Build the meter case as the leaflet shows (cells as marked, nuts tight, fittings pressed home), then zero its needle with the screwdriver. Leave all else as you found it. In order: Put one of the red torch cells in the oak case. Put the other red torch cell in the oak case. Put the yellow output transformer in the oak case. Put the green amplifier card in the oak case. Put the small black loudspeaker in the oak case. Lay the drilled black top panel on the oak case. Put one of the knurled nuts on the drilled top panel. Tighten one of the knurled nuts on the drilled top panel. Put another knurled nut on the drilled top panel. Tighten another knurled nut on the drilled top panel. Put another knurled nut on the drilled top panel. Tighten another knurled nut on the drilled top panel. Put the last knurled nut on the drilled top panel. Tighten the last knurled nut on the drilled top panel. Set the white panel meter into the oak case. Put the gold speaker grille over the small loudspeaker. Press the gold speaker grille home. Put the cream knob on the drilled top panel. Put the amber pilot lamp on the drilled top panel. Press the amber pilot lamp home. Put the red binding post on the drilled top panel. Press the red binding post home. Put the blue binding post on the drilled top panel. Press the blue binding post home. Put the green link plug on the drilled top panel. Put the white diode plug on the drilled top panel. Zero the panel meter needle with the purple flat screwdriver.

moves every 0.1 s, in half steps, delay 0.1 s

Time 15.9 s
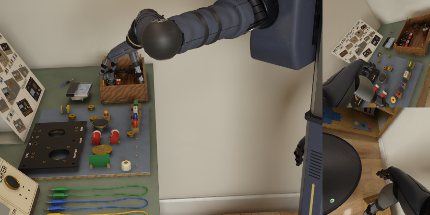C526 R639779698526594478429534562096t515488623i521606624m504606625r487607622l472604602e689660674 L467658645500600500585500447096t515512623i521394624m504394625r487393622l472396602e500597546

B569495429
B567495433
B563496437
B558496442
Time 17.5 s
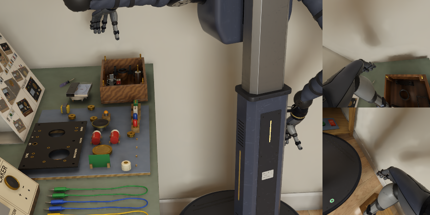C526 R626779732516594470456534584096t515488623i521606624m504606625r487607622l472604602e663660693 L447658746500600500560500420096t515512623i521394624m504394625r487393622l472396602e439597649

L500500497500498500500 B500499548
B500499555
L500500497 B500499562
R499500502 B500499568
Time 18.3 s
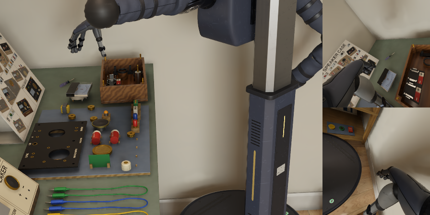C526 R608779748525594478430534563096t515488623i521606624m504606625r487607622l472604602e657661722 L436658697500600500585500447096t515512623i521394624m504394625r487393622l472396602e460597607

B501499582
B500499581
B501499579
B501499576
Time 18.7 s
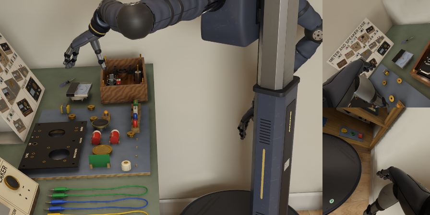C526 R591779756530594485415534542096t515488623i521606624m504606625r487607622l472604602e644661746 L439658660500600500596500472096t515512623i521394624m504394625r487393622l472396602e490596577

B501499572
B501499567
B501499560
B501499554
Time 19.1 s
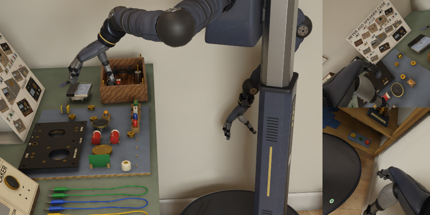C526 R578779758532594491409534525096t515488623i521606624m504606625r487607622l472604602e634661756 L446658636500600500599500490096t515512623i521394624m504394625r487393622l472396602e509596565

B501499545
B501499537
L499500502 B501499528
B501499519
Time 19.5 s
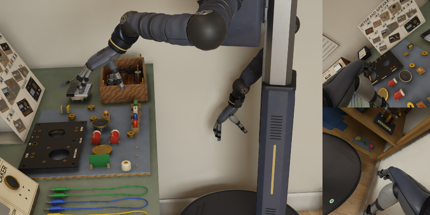C526 R569779758533594496407534513096t515488623i521606624m504606625r487607622l472604602e622661765 L455658619500600500600500503096t515512623i521394624m504394625r487393622l472396602e529597557

L498500503 B500499509
R503500500
hold
hold
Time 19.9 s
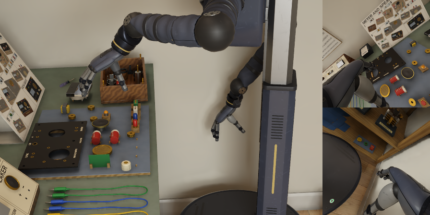C526 R568779758533594496406534511096t515488623i521606624m504606625r487607622l472604602e621660766 L456658618500600500600500505096t515512623i521394624m504394625r487393622l472396602e531597556

hold
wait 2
B500500500
Lm500503500
Li498500500m500520498r500513502l500503502
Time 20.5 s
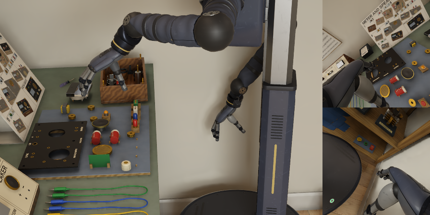C526 R568779758533594496406534511096t515488623i521606624m504606625r487607622l472604602e621660766 L456658618500600500600500505096t515512623i521394624m504394625r487393622l472396602e531597556

Li496500500m500547483r500540494l502524507
Li495500500m502556459r502562468l506556494
Li496500500m502541454r503553450l507562465
Lm502517466r502526453l505540454
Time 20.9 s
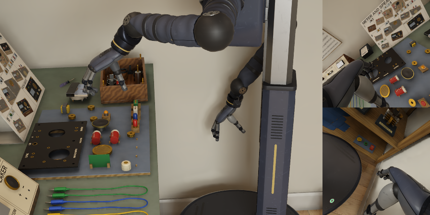C526 R568779758533594496406534511096t515488623i521606624m504606625r487607622l472604602e621660766 L456658618500600500600500505080t515512623i518394624m504439609r487434615l474422609e531597556

Lr501505473l502511463
Lm500501495l500500487
Lt500499500i500505501r500500496l500499494
L503520502t500490501i500515501
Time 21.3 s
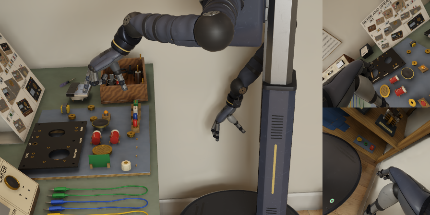C526 R568779758533594496406534511096t515488623i521606624m504606625r487607622l472604602e621660766 L456658618500600500600500505072t515512623i515395624m506456575r490460568l479462562e531597556

L508548509t500488501i500516501r500500499
L512572514500502500500t500485501i500514500
L513586515t500487500i500513500
L513588515t500487500i500513500
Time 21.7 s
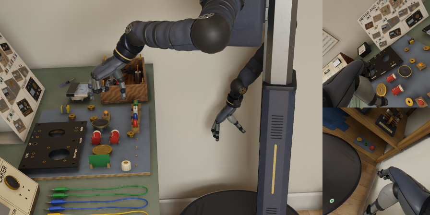C526 R568779758533594496406533511096t515488623i521606624m504606625r487607622l472604602e621660766 L457667619500600500600500504051t515500624i515411625m506457574r490460566l478461559e528599557

L512580514500502500500t500487500i500513500
L510564510t500488500i500505500
L506546505t500490500i500504500
L503526502t500496499i500506499
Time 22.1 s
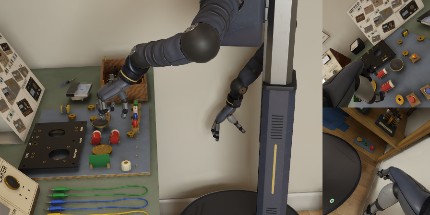C526 R568779758533594496406534511096t515488623i521606624m504606625r487607622l472604602e621660766 L459684622500600500600500503029t515485624i516426625m506457574r490460566l478461559e523605558

Lt500502500i499500500
Lt500499500i500502500
L500500500t501484497i501514497m500500498r500500498l501500498
Lt500496500i500501500m500499500r500499500l501500500
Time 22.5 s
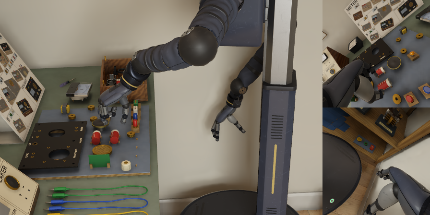C526 R568779758533594496406534511096t515488623i521606624m504606625r487607622l472604602e621660766 L460688623500600500600500503024t515481624i515428625m506457574r490460566l478461559e521607558

Lt501491499i501509499m500500499r500500499l500500499
L498514499t499507502i499492502m500500502r500500501l500500501
L500536497m500500501
L501544498
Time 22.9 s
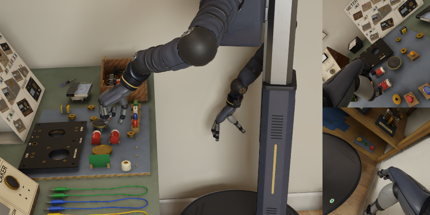C526 R568779758533594496406533511096t515488623i521606624m504606625r487607622l472604602e621660766 L460690622500600500600500503014t515474624i516433625m506457574r490460565l479461559e520608559

L500540500t500502500
L500534500499500502500
L500530500
L503520500
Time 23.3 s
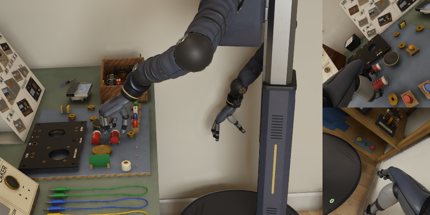C526 R568779758533594496406534511096t515488623i521606624m504606625r487607622l472604602e621660766 L460698622500600500600500503021t515478624i515428626m506457574r490460566l479461559e518612560

L500508500
hold
hold
Lt500498500i500502500
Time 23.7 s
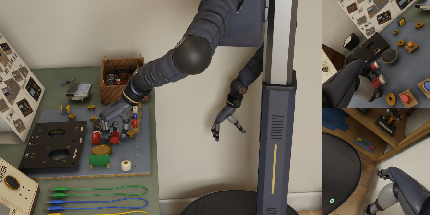C526 R568779758533594496406534511096t515488623i521606624m504606625r487607622l472604602e621660766 L460700622500600500600500503021t515478624i515428626m506457574r490460566l479461559e518613560

Lt500489500i500511500
Lt500494499i500506499
Lt500499500i500502500
Lt501495498i501507498
Lt502482495i503519494m500500497r500500498l500499498
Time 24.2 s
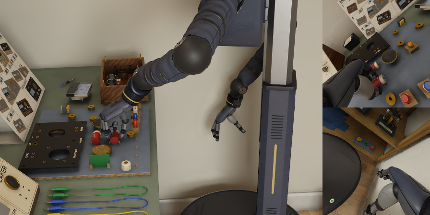C526 R568779758533594496406534511096t515488623i521606624m504606625r487607622l472604602e621660766 L460700622500600500600500503013t515473624i515433625m506456574r490460566l479461559e518613560

Lt503472490i505529489r500500497l501500497
Lt503470489i505530487m500500497
Lm500500497r500500497l501499497
L500484510t503470488m500500497r500500497l501499498
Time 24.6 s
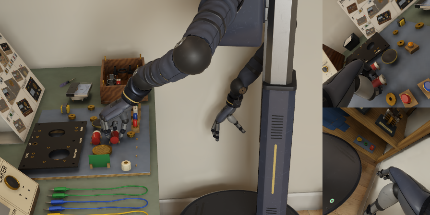C526 R568779758533594496406534511096t515488623i521606624m504606625r487607622l472604602e621660766 L460700622500600500600501503009t515471624i515437625m506456571r490460563l479461557e518613560

L499462527m500500497l500500498
L494456556499498504500m500500497r500500497l500500498
L490466584499498507500
L489476598499498507500m500500497r500499497l500499498e434562542
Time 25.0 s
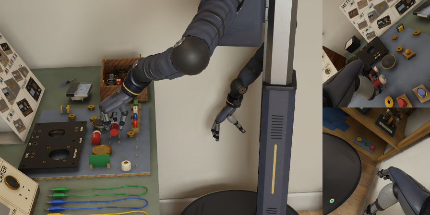C526 R568779758533594496406533511096t515488623i521606624m504606625r487607622l472604602e621660766 L459694628498600500600502504009t515471624i515437625m506456568r490460560l479460554e516615561

L488478600499498507500e427562555
L490478601499500507500m500500497l500499498
L492478601501500506500m500499498r500499499
L491478599499498507500
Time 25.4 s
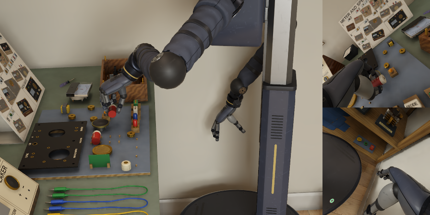C526 R568779758533594496406534511096t515488623i521606624m504606625r487607622l472604602e621660766 L457689649493600499600507505009t515471624i515437625m506456565r490459557l478459552e501628572

L491478599499498507500e433550592
L490478601499500507500m500499499r499499499l500499499e437540598
L490478601499500507500e444536601
L491478599499500507500e452530604
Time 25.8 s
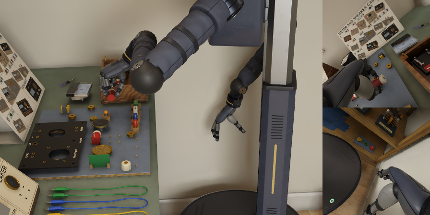C526 R568779758533594496406534511096t515488623i521606624m504606625r487607622l472604602e621660766 L454684674487599499599513506010t515471624i515437625m506455563r490458556l478458551e484641597

L491478599499500507500e458524606
L491478599499498507500e463516606
L491480599499498507500e470510606
L492498588499500507500e483510590
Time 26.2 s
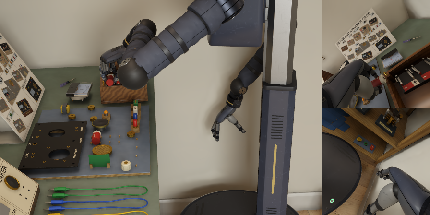C526 R568779758533594496406534511096t515488623i521606624m504606625r487607622l472604602e621660766 L452679695482598498598518507010t515471624i515437625m506455563r490458556l478458551e476645620

L494524569501500506500e497516569
L497538543e505516539
L499540517
L500528503
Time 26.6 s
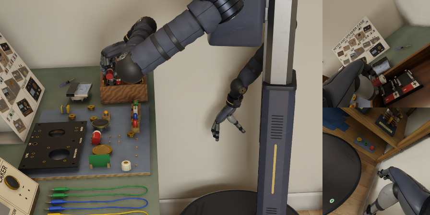C526 R568779758533594496406534511096t515488623i521606624m504606625r487607622l472604602e621661766 L450683708479598498598521507010t515471624i515437625m506455563r490458556l478458551e476647630

hold
hold
L503512500500498500500
L504526501
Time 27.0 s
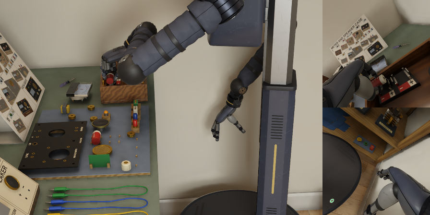C526 R568779758533594496406534511096t515488623i521606624m504606625r487607622l472604602e621661766 L450687708479598498598521507010t515471624i515437625m506455563r490458556l478458551e477649630

L504530501500498500500
L503524500
L503522500
L500528500
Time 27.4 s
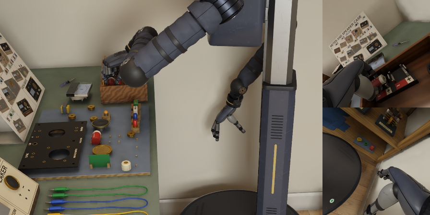C526 R568779758533594496406533511096t515488623i521606624m504606625r487607622l472604602e621660766 L451691708479598498597521508010t514470624i515436625m506455563r490458556l478458551e479651631

hold
L500514500
hold
hold
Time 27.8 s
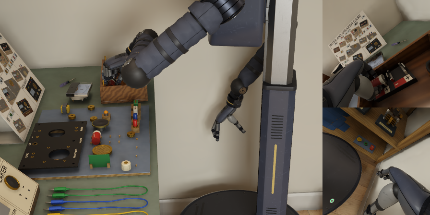C526 R568779758533594496406533511096t515488623i521606624m504606625r487607622l472604602e621661766 L451693709478598499597522509010t514470624i515436625m506455563r490458556l478458551e479652631

L501506498t502485496i503516495
L501500498t500501500i500501500
Lt500502500i500499500
L500498500t500503500i500498500
L500484500
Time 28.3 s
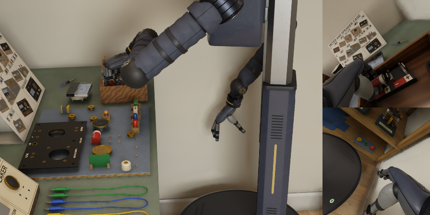C526 R568779758533594496406534511096t515488623i521606624m504606625r487607622l472604602e621661766 L451693708479598498597521508013t514472624i515434626m506455563r490458556l478458551e479652631

L500468500e489484501
L500460500
L500462500m500501505r500500503l501502503
L500476500i500499500m500502507r500501504l500501503
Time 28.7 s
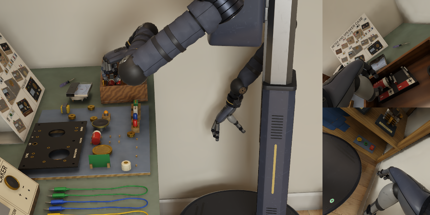C526 R568779758533594496406534511096t515488623i521606624m504606625r487607622l472604602e621660766 L451687709479598498597521508014t514473624i515433625m506455563r490458556l478458551e477650631

Lt501501501m500503506r500502507l501502506
Lm500499504l500501503
Lm500499504r500500504l501502504
L500494497t501504500i500496500m500499505r500500502l501501503
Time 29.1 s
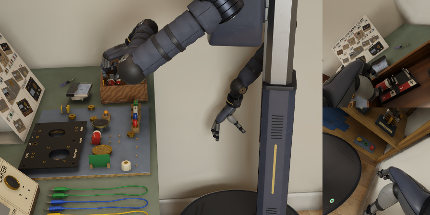C526 R568779758533594496406534511096t515488623i521606624m504606625r487607622l472604602e621660766 L451685709479598498597521508015t515474625i515432625m506456570r490460563l478460556e477649631

L499474484t500504500r500500502
L497456465500500497500m500500502r500500502
L493468434499502494500l500500501e496476434
L493490405501502493500e509478401
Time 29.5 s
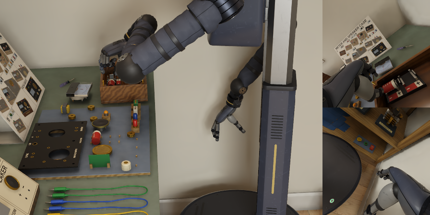C526 R568779758533594496406534511096t515488623i521606624m504606625r487607622l472604602e621660766 L451678701481598498598519508021t515478625i515428625m506456574r490460566l479461559e476646624

L491504391501502493500e523478383
L492510390501502493500e534476382
L491510391501502493500e541468385
L492508393501502493500e549460389
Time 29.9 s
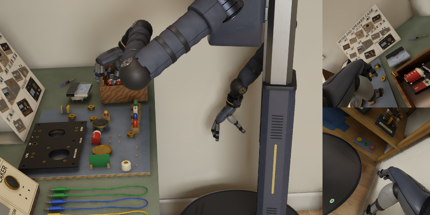C526 R568779758533594496406534511096t515488623i521606624m504606625r487607622l472604602e621661766 L449680677486599499599514506021t515478625i515428625m506456574r490459566l479461559e482640598

L492508393502502491500e557454395
L491510391500502490500e562448401
L489510390499502492500e566442409
L491510391501500493500e570438417
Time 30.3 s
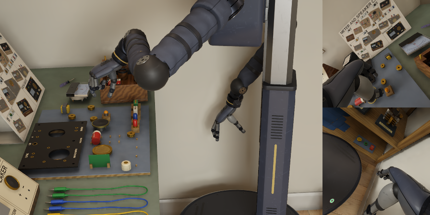C526 R568779758533594496406534511096t515488623i521606624m504606625r487607622l472604602e621660766 L447682654493600499600507505021t515478625i515428625m506456574r490459566l479461559e496629577

L492508393501500493500
L491508394501502493500
L492508400501502493500
L492510410
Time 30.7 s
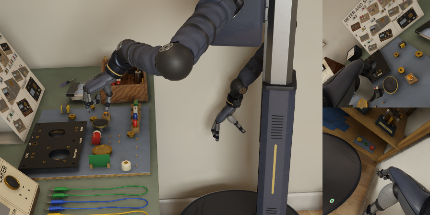C526 R568779758533594496406533511096t515488623i521606624m504606625r487607622l472604602e621660766 L446684631498600500600502504021t515478625i515428625m506456574r490459566l479461559e511616564

L494516437500500497500
L498524463500500497500
L499516484
hold
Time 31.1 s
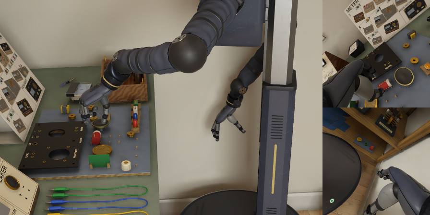C526 R568779758533594496406534511096t515488623i521606624m504606625r487607622l472604602e621660766 L445687622500600500600500504021t515478625i515428625m506456574r490459566l479461559e515612561

L500500500
hold
L500504500
L500522500
L500542503
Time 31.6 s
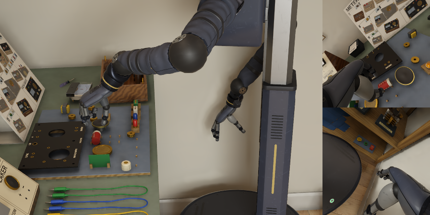C526 R568779758533594496406534511096t515488623i521606624m504606625r487607622l472604602e621660766 L445689622500600500600500504021t515478625i515428625m506456574r490459566l479461559e515613561

L500546503501502498500
L500538500
L500532500500500500500
L502528501
